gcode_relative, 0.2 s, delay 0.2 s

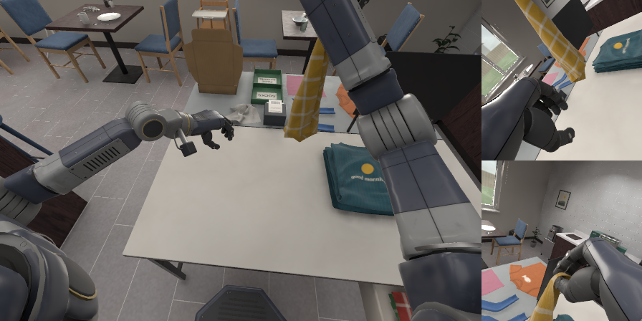R 714 -173 1433, 58 -21 -79, 40 -77 50, 0, tips 16 45 122, 22 57 125, 4 54 124, -13 51 121, -28 53 109. L 526 100 1137, 21 -23 -95, -65 69 -31, 30, tips 15 -24 124, 22 -69 125, 4 -69 125, -12 -70 121, -28 -72 110. Base. Head 5 52. Camera 110 8 1584, 61 5 -79, 9 -100 0

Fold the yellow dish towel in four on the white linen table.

T2 G91 G1 X0.0 Y0.0 Z0.0 A0.0 B0.0 C0.0 S30.2
